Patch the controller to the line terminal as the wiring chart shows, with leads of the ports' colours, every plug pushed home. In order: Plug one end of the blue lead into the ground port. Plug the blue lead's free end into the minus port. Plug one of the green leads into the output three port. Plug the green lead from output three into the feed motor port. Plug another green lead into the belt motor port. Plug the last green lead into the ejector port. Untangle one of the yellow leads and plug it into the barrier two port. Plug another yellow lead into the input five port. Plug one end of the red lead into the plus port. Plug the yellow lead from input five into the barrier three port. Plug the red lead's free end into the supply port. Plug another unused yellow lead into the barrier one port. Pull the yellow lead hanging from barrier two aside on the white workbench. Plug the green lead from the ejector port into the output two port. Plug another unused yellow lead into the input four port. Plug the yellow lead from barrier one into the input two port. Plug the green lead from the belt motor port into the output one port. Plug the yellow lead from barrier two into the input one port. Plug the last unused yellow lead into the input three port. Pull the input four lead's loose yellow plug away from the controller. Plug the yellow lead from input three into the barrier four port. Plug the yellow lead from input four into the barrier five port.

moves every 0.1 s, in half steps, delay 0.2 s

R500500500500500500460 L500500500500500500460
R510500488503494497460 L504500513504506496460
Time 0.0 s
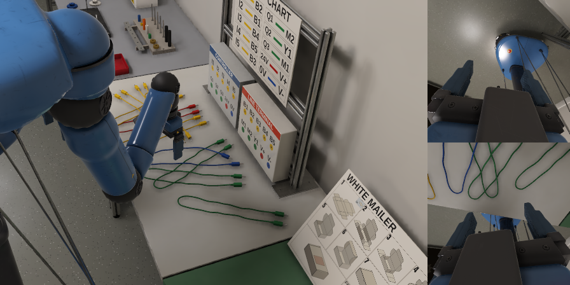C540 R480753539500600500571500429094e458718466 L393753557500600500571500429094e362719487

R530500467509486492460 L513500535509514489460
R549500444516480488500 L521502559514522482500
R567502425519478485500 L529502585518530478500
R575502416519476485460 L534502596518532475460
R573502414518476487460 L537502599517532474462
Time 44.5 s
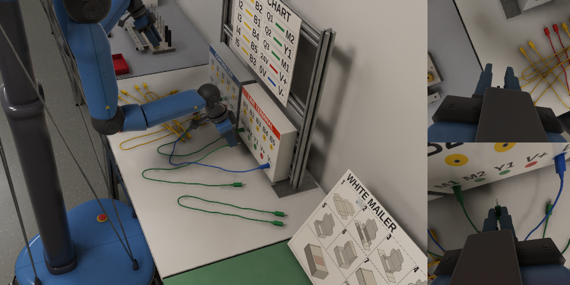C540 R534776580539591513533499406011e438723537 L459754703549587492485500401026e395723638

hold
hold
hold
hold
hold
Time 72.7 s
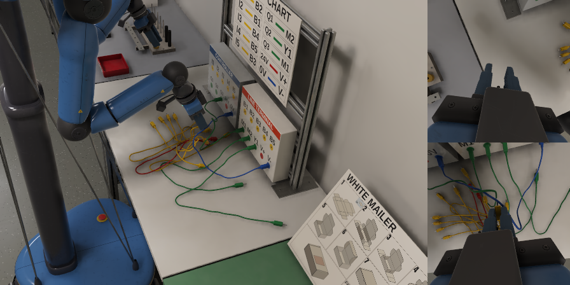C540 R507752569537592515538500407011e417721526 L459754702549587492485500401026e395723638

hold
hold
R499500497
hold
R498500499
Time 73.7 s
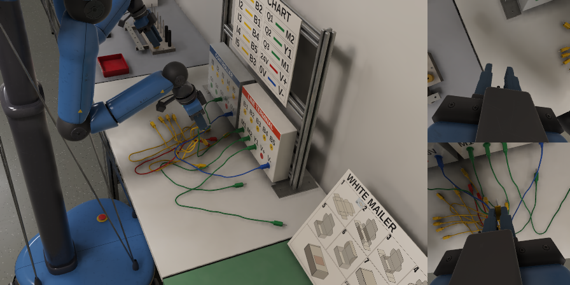C540 R507752569537592515538500407011e416721526 L459754703549587492485500401026e395723638

hold
hold
L506506472500510500506
L515512441499520497500
L522516411500526496500
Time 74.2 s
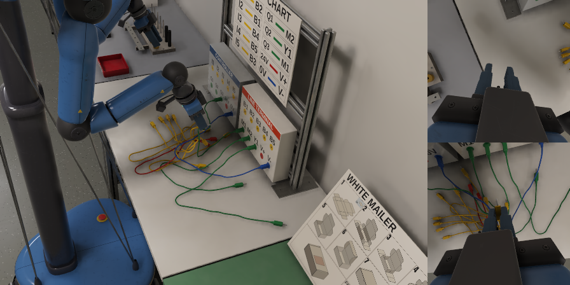C540 R507752569537592515538500407011e416721526 L460754702549587492484500401026e395723638

L529520392500530496500
L529522386499530497500
L527524385499528497500
L527524385497526496500
L527524385497526496500
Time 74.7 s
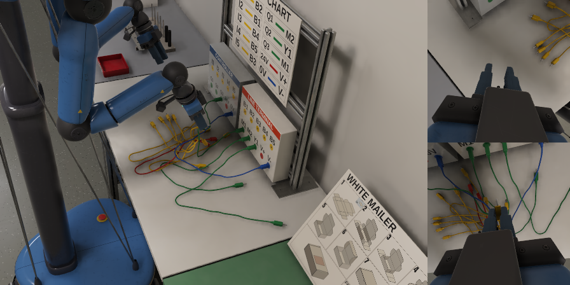C540 R507752569537592515538500407011e416721526 L467760675547585479459500409026e388723629

L527524385497526496500
L527526385497526496500
L529526386497526496500
L529528386497528496500
L528528387496528498500
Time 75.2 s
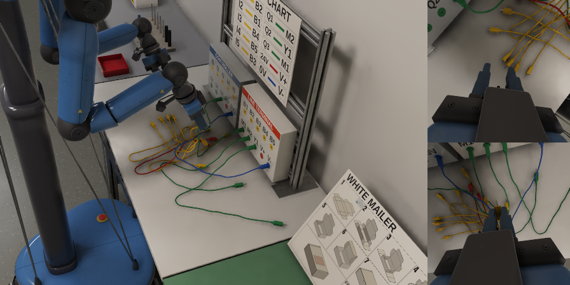C540 R507752569537592515538500407011e416721526 L474767642543584466437500422032e378722627

L527528387495528497500
L527530387495530496500
L526532393497530496500
L520532414496528498500
L514528442496524498500
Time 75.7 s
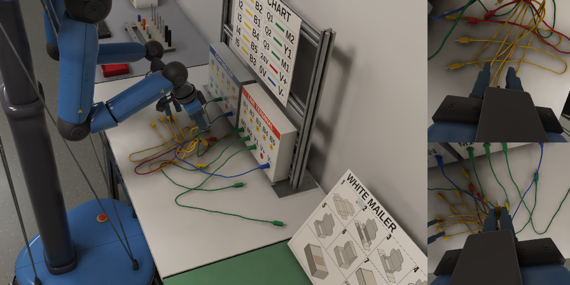C540 R507752569537592515538500407011e416721526 L482776611533582454418500442032e381723634

L507516470
L502504490498504499500
L500498500
hold
hold
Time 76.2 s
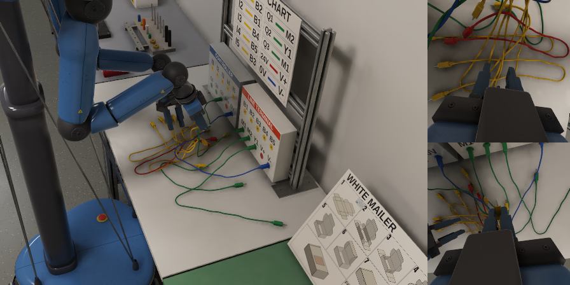C540 R507752569537592515538500407011e416721526 L484781600527581448411500454032e389723635

hold
L506522492500508500497
L512544484500514500500
L509548485500510500500
L505542489502506501500
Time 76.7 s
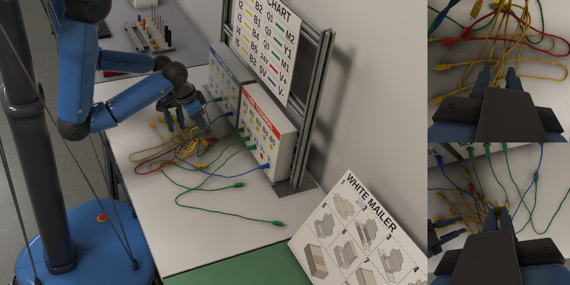C540 R507752569537592515538500407011e416721526 L485784599525581447409500458032e391723635

L502530492
L502518496
L498510499
hold
hold
